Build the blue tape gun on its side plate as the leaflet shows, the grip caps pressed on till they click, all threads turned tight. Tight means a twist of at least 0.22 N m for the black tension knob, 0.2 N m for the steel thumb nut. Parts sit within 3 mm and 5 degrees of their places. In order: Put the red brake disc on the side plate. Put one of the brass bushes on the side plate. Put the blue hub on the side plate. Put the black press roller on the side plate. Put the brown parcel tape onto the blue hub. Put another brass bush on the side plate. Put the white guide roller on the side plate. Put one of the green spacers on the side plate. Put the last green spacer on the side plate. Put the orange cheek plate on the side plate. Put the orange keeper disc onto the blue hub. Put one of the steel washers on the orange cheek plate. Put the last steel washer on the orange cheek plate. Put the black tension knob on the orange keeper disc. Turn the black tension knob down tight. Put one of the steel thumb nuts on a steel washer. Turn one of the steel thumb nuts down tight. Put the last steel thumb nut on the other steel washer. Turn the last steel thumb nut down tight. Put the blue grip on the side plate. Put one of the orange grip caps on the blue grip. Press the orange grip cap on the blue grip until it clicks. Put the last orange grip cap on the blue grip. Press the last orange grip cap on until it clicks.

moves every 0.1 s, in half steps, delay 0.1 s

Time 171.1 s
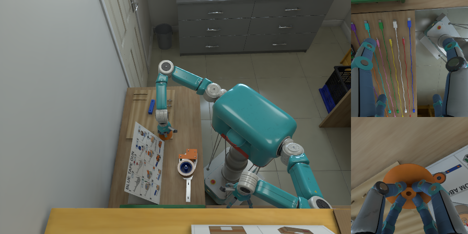C556 R466840444500600501402500479017t500484623i514500623m500515623r484500624e472765514 L560793330500600500435500576126t500573623i573500623m500427623r427500623e626756304

R557490407497482499500t500511495i487501493m501485492r515501492e472500404
R557490407500482500500i487501493m501485492r515501492
R557490407500484500500i487501493m501485492r515501492
R556490405500484500500i487501493m502485492r515501492
R555490408500484500500i487501493m502485492r515501492
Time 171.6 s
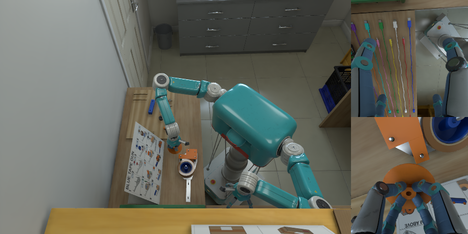C556 R482838418500600501407500464017t500484623i514500623m500515623r484500623e465765488 L560794330500600500435500576126t500573623i573500623m500427623r427500623e626756304

R553492411498484501500i487501494m502485492r515501493e508500399
R549494418498484501500i487501494m502485492r515501493e514498407
R543502432500486500500i487501494m502485492r515501493
R537510445499488498500i487501493m502485492r516501492
R523520463497492499500i487501493m502485492r516501492
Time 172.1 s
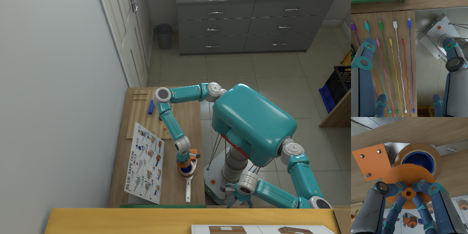C556 R495838396500600501413500451017t500484623i514500623m500515623r484500624e467766461 L560793330500600500435500576126t500573623i573500623m500427623r427500623e626756304

R512524480498494501500i487501493m502485492r516501492
R507516492i487501494m502484492r515501493
Ri487502494m502484492r515502493
R501498502i487502494m502484492r515502493
Ri487502493m502484491r515502492
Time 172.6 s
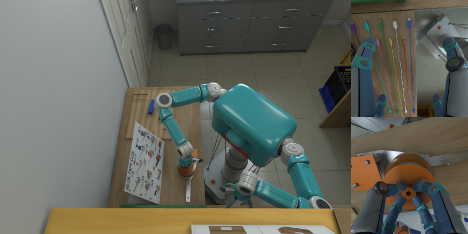C556 R498842391500600500415500448017t500484623i514500623m500515623r484500624e468770454 L560794330500600500435500576126t500573623i573500623m500427623r427500623e626756304

Ri487502493m502484491r515502492
Ri487502493m502484491r515502492
R503500501i487502494m502484492r515502493
R503502501i487502494m502484492r515502493
R503504501i487502494m502484492r515502493
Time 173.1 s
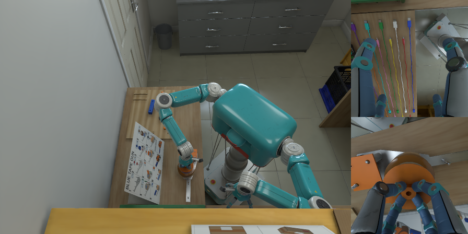C556 R498843391500600500415500448017t500484623i514500623m500515623r484500623e468770455 L560793330500600500435500576126t500573623i573500623m500427623r427500623e626756304

R500504500i486502493m502484492r515502493
R500506500i486502493m502484492r515502493
R501506502i487502493m502484491r515502492
R501506502i487502493m502484491r515502492
R503506501i487502493m502484491r515502492
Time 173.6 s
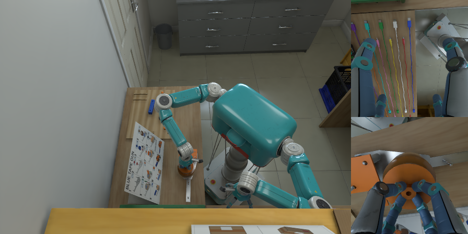C556 R498845391500600500415500448017t500484623i514500623m500515623r484500623e468771454 L560794330500600500435500576126t500573623i573500623m500427623r427500623e626756304

R503508501i487502493m502484492r515502493
R501508502i487502493m502484492r515502493
R501506502i487502493m502484491r515502493
R501496502t501512494i486502493m502483491r516502492
Rt501511494i487502493m502484491r515502492
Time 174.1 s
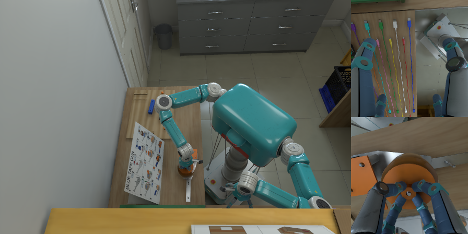C556 R498848391500600500415500448017t500484623i514500623m500515623r484500624e468773454 L560794330500600500435500576126t500573623i573500623m500427623r427500623e626756304

Ri487502493m503484491r515502492
Ri487502494m503484492r515502493
Ri487502493m503484491r515502493
Ri487502493m503484491r514502493
Ri486502493m503484491r515502493
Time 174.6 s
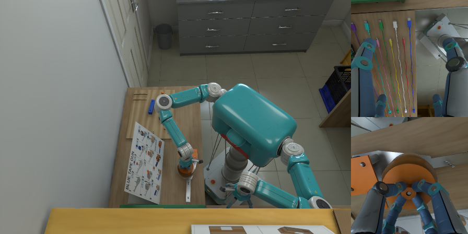C556 R498847391500600500415500448017t500484623i514500623m500515623r484500623e468772454 L560794330500600500435500576126t500573623i573500623m500427623r427500623e626756304

R500498500i487502493m503484491r515502493
R500500500i487502493m503484491r515502493
R500500500i487502493m503484491r515502493
R502500499i487502494m503484492r515502493
R504500500i487502494m503484492r515502493
Ri487502494m503484492r515502493
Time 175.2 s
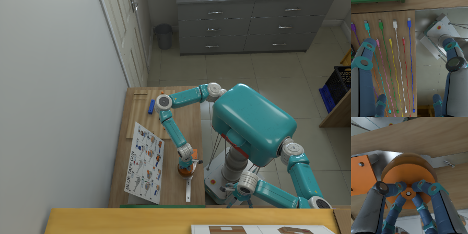C556 R497847391500600500415500448017t500484623i514500623m500515623r484500624e468773454 L560793330500600500435500576126t500573623i573500623m500427623r427500623e626756304

R504500503i487502493m503483491r515502493
R502500504i486502493m503483491r515502493
Ri486502493m503483491r515502493
R499498503i487502493m503483491r515502493
R501500502i487502493m503483491r514502493
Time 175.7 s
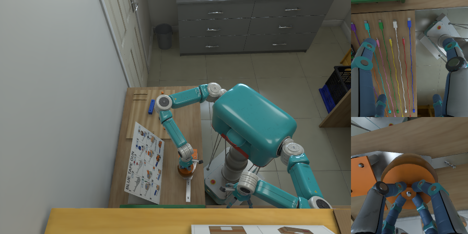C556 R498848391500600500415500448017t500484623i514500623m500515623r484500624e468773454 L560794330500600500435500576126t500573623i573500623m500427623r427500623e626756304

Ri487502493m503483491r514502493
Ri487502493m503483491r514502493
Ri487502493m503483491r514503493
Ri487503493m503483491r514503493
Ri487503493m503483491r514503493
R500498500i487503494m503483491r514503493
R500506500i487503494m503483491r514503493
R503510501i487503493m503483490r514503493
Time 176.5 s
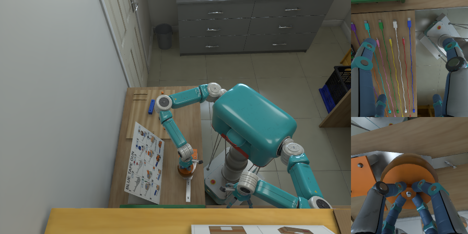C556 R497848391500600500415500448017t500484623i514500623m500515623r484500624e468773454 L560793330500600500435500576126t500573623i573500623m500427623r427500623e626756304

R503506501i486503493m503483491r514503493
Ri486503493m503483491r514503493
Rt501511495i487503493m503483491r514503493
Ri487503493m503483491r514503493
Rt500508497i490502496m502488494r510502496
R501498502500498500500t500502499i497501499m501496499r503501499
R501492502t500499500i501500500m500501500r499500500
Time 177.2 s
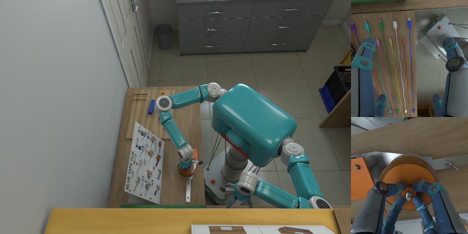C556 R498850391500600500415500448017t500484623i514500623m500515623r483500624e468774453 L560794330500600500435500576126t500573623i573500623m500427623r427500623e626756304

R501472502t500498500i502500500m500502500r498500500
R500452500500502500500t500497499i503500499m500503499r497500499
R502444499t500496499i505500499m500505499r496500499
R503452501t500494500i507500500m500507500r494500500
R501472502t500496500m500506500r496500500
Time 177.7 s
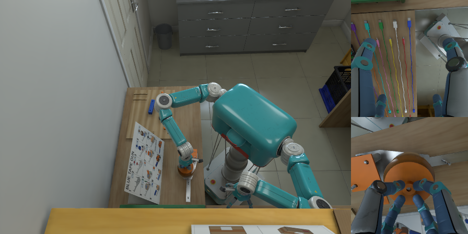C556 R498842391500600500415500448024t500480623i518500623m500518623r480500623e468770455 L560793330500600500435500576126t500573623i573500623m500427623r427500623e626756304

R501490502
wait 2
Ri501500500r499500500
Rt500492503i512500503m500508503r487500503
Rt500475505i536500503m500524505r462500503
Rt500462503i557500494m500540502r441500493
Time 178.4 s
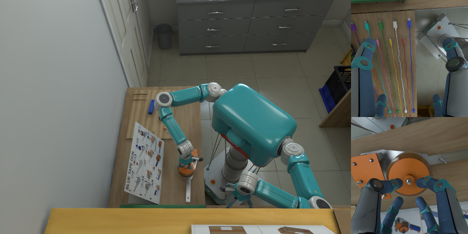C556 R498839391500600500415500448037t500475624i525500624m500525624r474500624e468768455 L560793330500600500435500576126t500573623i573500623m500427623r427500623e626756304

Rt500460497i558500485m500541497r445500486
Ri538500485r466500487
hold
Ri510500492r490500492
Ri507500494r494500495
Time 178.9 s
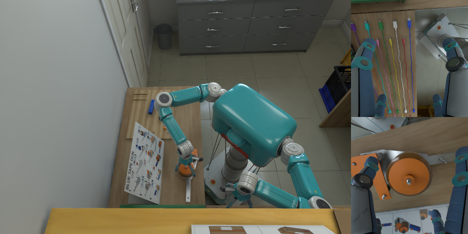C556 R498839391500600500415500448126t500429624i589500614m500570624r411500615e468768455 L560793330500600500435500576126t500573623i573500623m500427623r427500623e626756304

Rt500499500i505500496r494500495
R498498505t500505500m500495500
R492500524500498500500t500513500m500488500
R487502548500494500500m500488500
R480504569500492500500t500510500m500489500
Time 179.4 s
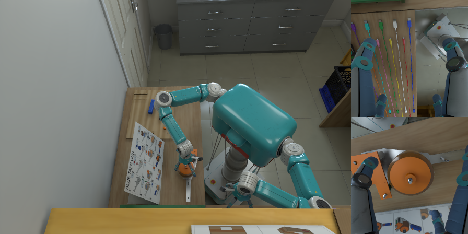C556 R497839393500600500415500447120t500433624i596500608m500567624r404500609e468768457 L560794330500600500435500576126t500573623i573500623m500427623r427500623e626756304

R475506585500490500500t500506500m500489500e484494581
R471508596500488500500t500505500m500489500e487494595
R470510602500488500500t500505500m500489500e492496606
R468510607502488499500t500506500m500489499e500498613
R468508607502488499500t500507500m500489496e509494617
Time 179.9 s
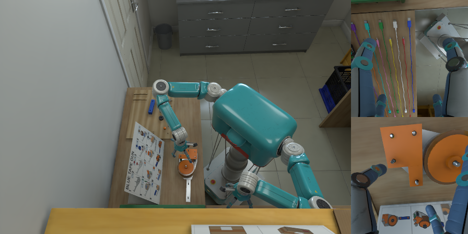C556 R489842416500600500420500439091t500446623i596500608m500550623r404500609e464767481 L560794330500600500435500576126t500573623i573500623m500427623r427500623e626756304

R468508607500488500500t500508500m500488492
R466510608500488500500t500508500m500487489
R467510605500488500500t500508497m500489491
R467510605500488500500t500508495m500489495
R471510608500488500500t500510492m500491498
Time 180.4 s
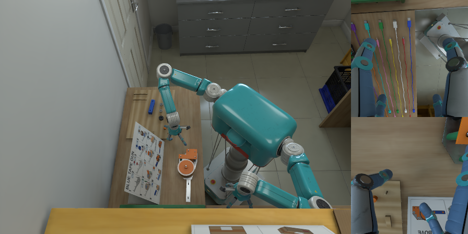C556 R480845445500600500428500431061t500457623i596500608m500531613r404500608e470766512 L560793330500600500435500576126t500573623i573500623m500427623r427500623e626756304

R473510609500488500500t500512490m500494499
R480510608502488499500t500511493m500496500
R483510610502488499500t500508496
R488508610500488500500t500506498
R491510611500486500500t500505499
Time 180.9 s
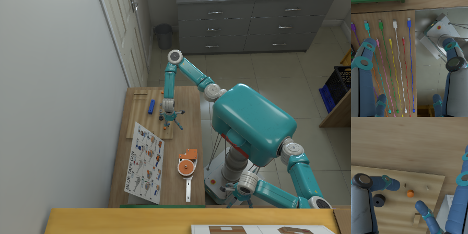C556 R473849474500600500436500423036t500473612i596500608m500522611r404500608e489763537 L560793330500600500435500576126t500573623i573500623m500427623r427500623e626756304

R494510609500486500500t500494502m500497499e580486549
R495510611500488500500t500502500m500500499
R495510611500488500500m500501500
R495510611500488500500
R495510607501488502500m500501501
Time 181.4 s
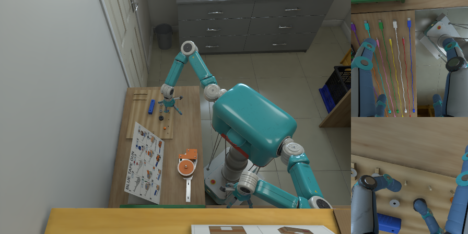C556 R471852505500600500446500416032t500476612i596500608m500521611r404500608e511758550 L560793330500600500435500576126t500573623i573500623m500427623r427500623e626756304

R496512595501488502500
R497518581500490500500e522502507
R498524564500492500500e509508504
R497528542500494500500e494508501
R499528523502494499500
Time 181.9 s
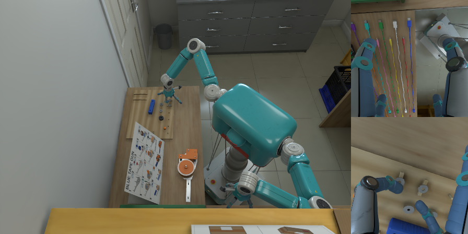C556 R469857529500600500454500411031t500478611i596500608m500522612r404500608e520757553 L560794330500600500435500576126t500573623i573500623m500427623r427500623e626756304

R500516509
hold
hold
hold
R499506503
R499516503
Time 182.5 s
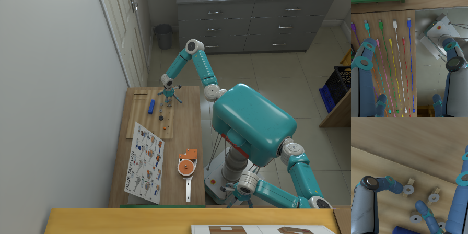C556 R469861532500600500456501410031t500478611i596500608m500522612r404500608e518758552 L560793330500600500435500576126t500573623i573500623m500427623r427500623e626756304

R499518503
R501514502
R500506500
hold
hold
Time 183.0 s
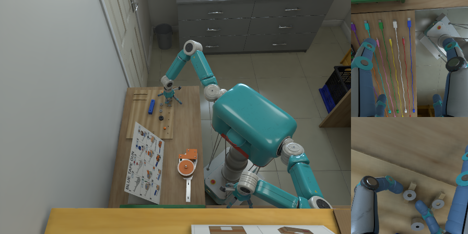C556 R469865532500600500456501410031t500478611i596500608m500522612r404500608e514758551 L560793330500600500435500576126t500573623i573500623m500427623r427500623e626756304

Rt500504500m500495499
hold
Rt500504500m500495500
Rt500504500m500495500
Rm500495500
Rt500504500m500495500
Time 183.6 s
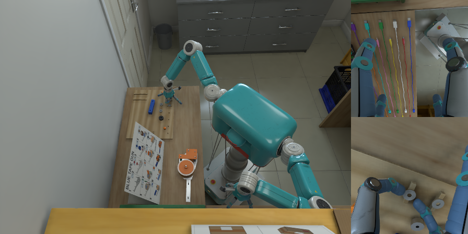C556 R469865532500600500456501410021t500483611i596500608m500517611r404500608e514758551 L560793330500600500435500576126t500573623i573500623m500427623r427500623e626756304

Rt500504500m500495500
Rt500504500m500495500
Rt500500499m500499500
R501500502t500502497i498500501m500495496r501500501
Rt500505495i495500504m500491493r504500503
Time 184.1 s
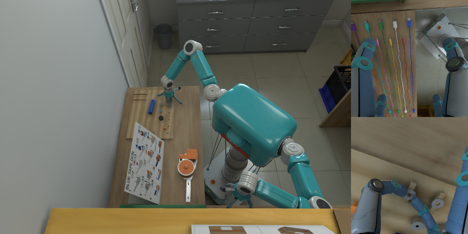C556 R469865532500600500456501410013t500486612i596500608m500513612r404500608e514758551 L560793330500600500435500576126t500573623i573500623m500427623r427500623e626756304

Ri495500504r506500505
R502496499t500507496i495500504
R500478496500496500500i495500504m500490494r505500504
R501458488498490501500t500508495i495500504m500489493r505500504
R503452462498482501500i494500504r506500504
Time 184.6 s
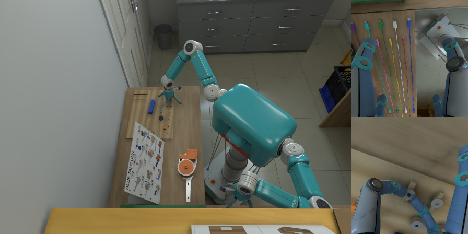C556 R469863532500600500457501410013t500486611i590500613m500512611r410500613e515758552 L560793330500600500435500576126t500573623i573500623m500427623r427500623e626756304

R505458432500474500500i494500504r506500504
R504470408500468500500t500507495i494500504m500489492r504500502e482506496
R504480396500464500500i494500503r504500502e461512491
R504484392500464500500i495500503r504500502e447512485
R506486391500464500500i496500502r505500503
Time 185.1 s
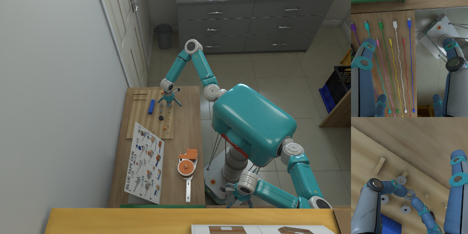C556 R470854513500600500481500402013t500486611i582500619m500513611r417500618e514758551 L560793330500600500435500576126t500573623i573500623m500427623r427500623e626756304

R506486391500464500500i496500502r505500503
R506484391498462501500
R509484392497464499500
R511486392499464498500
R514486393500464500500
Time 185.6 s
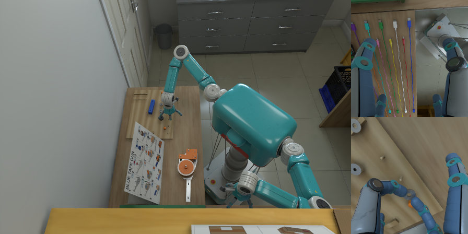C556 R472851483500600500516500401013t500486611i577500621m500513611r423500622e495762542 L560793330500600500435500576126t500573623i573500623m500427623r427500623e626756304

R519486393500464500500
R523486393500462500500e426512415
R526486394498462501500e434508404
R526484394498464501500
R528484395500464500500
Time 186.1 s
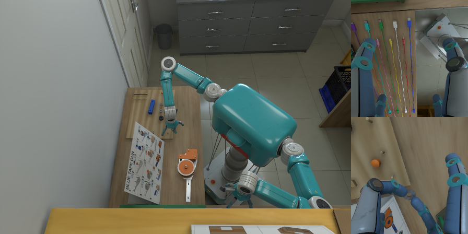C556 R477847453500600500549500413013t500486611i576500622m500513611r423500622e474766520 L560793330500600500435500576126t500573623i573500623m500427623r427500623e626756304

R531486396500464500500
R531486396499464498500
R528488402497466499500e482502392
R527490409498468501500
R523498423498472501500
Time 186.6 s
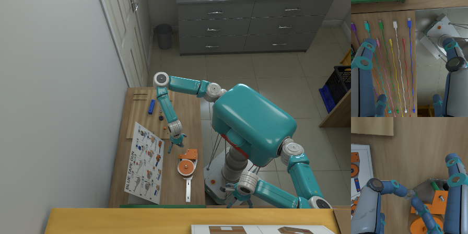C556 R485844425500600500575500433013t500486611i576500622m500513611r423500622e464767490 L560794330500600500435500576126t500573623i573500623m500427623r427500623e626756304

R519508438500476500500
R513518459500482500500
R508524476498486501500
R504516491
R502504499500498500500
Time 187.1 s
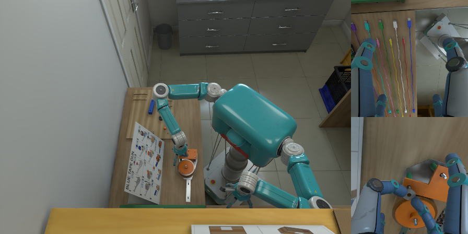C556 R489848410500600500587500450013t500486611i576500622m500513611r423500622e464771473 L560794330500600500435500576126t500573623i573500623m500427623r427500623e626756304

hold
hold
R501498502
R503502501
R503506501
R502506499
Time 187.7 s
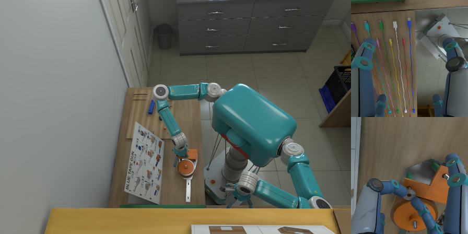C556 R490849409500600500587500451013t500486611i576500622m500513611r423500622e464772472 L560793330500600500435500576126t500573623i573500623m500427623r427500623e626756304

R500504500
R501504502
R501506502
R503508501
R503508501
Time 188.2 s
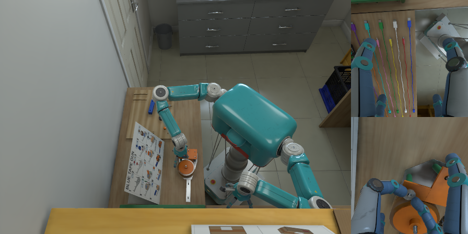C556 R490851409500600500587500451013t500486611i576500622m500513611r423500622e463773472 L560793330500600500435500576126t500573623i573500623m500427623r427500623e626756304

R500508500
R500508500
hold
R501496502
hold
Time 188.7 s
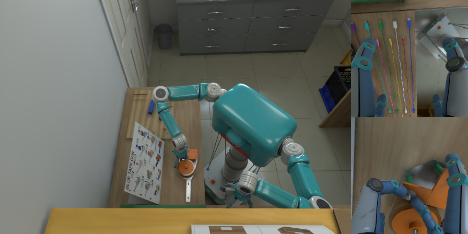C556 R490853409500600500587500451013t500486611i576500622m500513611r423500622e463775472 L560793330500600500435500576126t500573623i573500623m500427623r427500623e626756304

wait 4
R500498500
R498498501
R500500500
hold
R502500499
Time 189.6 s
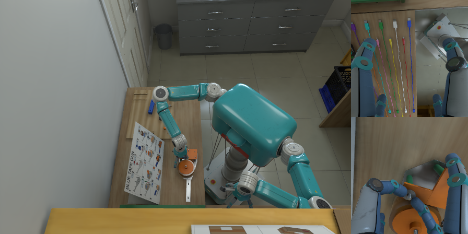C556 R489853409500600500587500451013t500486611i576500622m500512611r423500622e463774472 L560793330500600500435500576126t500573623i573500623m500427623r427500623e626756304

R504500500
hold
R504500503
R502498504
R499498503
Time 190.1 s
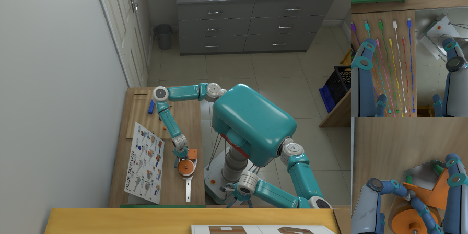C556 R490853409500600500587500451013t500485611i576500622m500512611r423500622e463775472 L560794330500600500435500576126t500573623i573500623m500427623r427500623e626756304

hold
hold
R500498500
hold
hold
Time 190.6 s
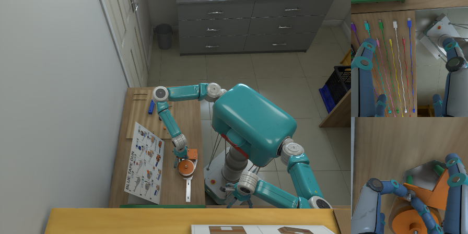C556 R489853409500600500587500451013t500486611i576500622m500512611r423500622e463775472 L560793330500600500435500576126t500573623i573500623m500427623r427500623e626756304

R503498501500498500500t500506497i499500500m500492495
R503496501t500502499m500497498
R501478502500502500500t500499500i501500500m500501500
R499458507500506500500t500497500i501500500m500502500
R497446524500512500500t500496500m500504500
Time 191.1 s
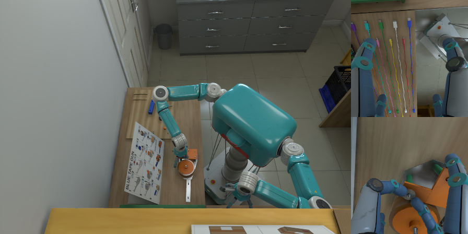C556 R489851409500600500587500451014t500485611i576500622m500513611r423500622e463774472 L560794330500600500435500576126t500573623i573500623m500427623r427500623e626756304

R493446547500516500500t500493500i507500496m500509500r493500496
R488462572500520500500t500495500i511500493r487500492
R485484592500522500500i514500491r486500491
R484500603500522500500i511500493r488500491
R482508604500522500500i508500494r492500493
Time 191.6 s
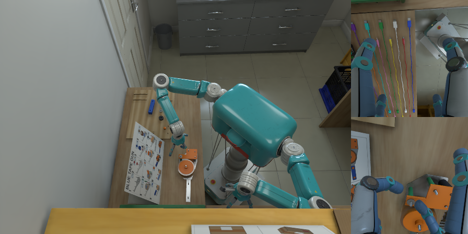C556 R486842427500600500577500437029t500478611i588500615m500521611r411500615e464767489 L560794330500600500435500576126t500573623i573500623m500427623r427500623e626756304

R483512601500522500500i506500495r494500495
R483512601502522499500
R483512601502522499500i503500497
R483512601500522500500
R481512602500522500500i501500499
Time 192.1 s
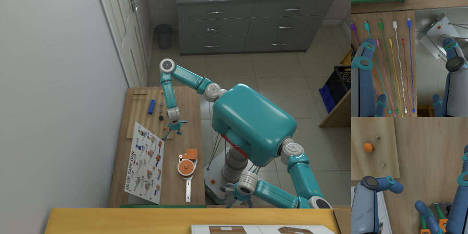C556 R481846454500600500562500422030t500478611i595500609m500522611r404500608e474766519 L560793330500600500435500576126t500573623i573500623m500427623r427500623e626756304

R482512604500522500500
R483512601500522500500
R483512601500522500500
R481512602500522500500e577486552
R481512602500522500500e576488546
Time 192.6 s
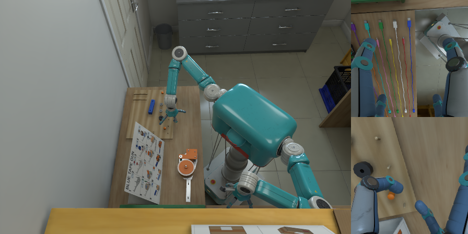C556 R476850482500600500545500411030t500478611i596500608m500522611r404500608e494761541 L560793330500600500435500576126t500573623i573500623m500427623r427500623e626756304

R482512600501522502500
R482514600503522501500
R483514592502520499500
R484514585500518500500
R487520570500516500500
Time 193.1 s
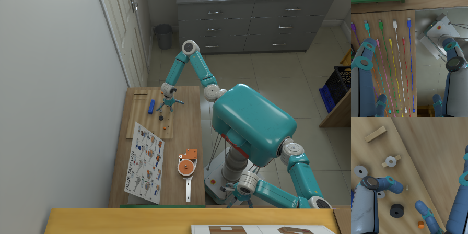C556 R471854509500600500526500404030t500478611i596500608m500522611r404500608e511758550 L560793330500600500435500576126t500573623i573500623m500427623r427500623e626756304

R491524557500514500500e507504505
R494528535500512500500
R497526520501508502500
R500516509501504502500
R501504502
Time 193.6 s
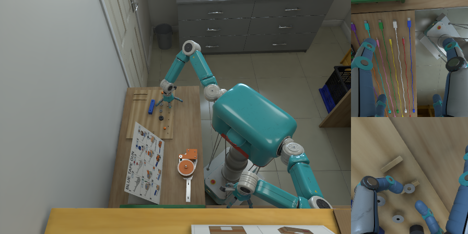C556 R469861520500600500516500401030t500478611i596500608m500522611r404500608e512758550 L560793330500600500435500576126t500573623i573500623m500427623r427500623e626756304

hold
hold
R500506500
R500512500
R500514500
R501512502
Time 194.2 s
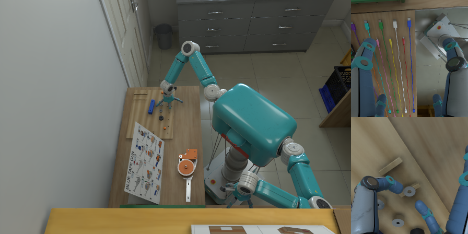C556 R469863520500600500516500401030t500478611i596500608m500522611r404500608e510758550 L560793330500600500435500576126t500573623i573500623m500427623r427500623e626756304

R501508502
hold
hold
hold
Rt500505500m500495500
hold
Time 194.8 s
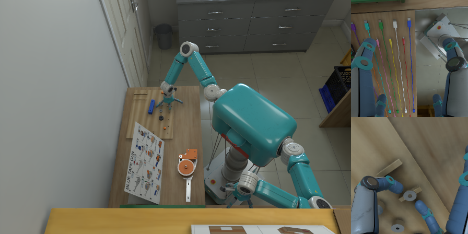C556 R468865520500600500516500401030t500478611i596500608m500522611r404500608e509759549 L560793330500600500435500576126t500573623i573500623m500427623r427500623e626756304

Rt500505500m500495500
Rt500504500m500495500
Rt500504500m500495500
Rt500504500m500495500
Rt500504500m500495500
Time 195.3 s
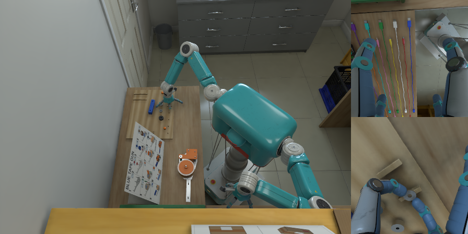C556 R468865520500600500516500401015t500486612i596500608m500514611r404500608e509759549 L560793330500600500435500576126t500573623i573500623m500427623r427500623e626756304

Rt500501498m500497498
Rt500503497i499500501m500494496r503500503
Ri498500502r505500504
R501488497t500504498i497500503m500494496r505500504
R502468495500502500500i496500503
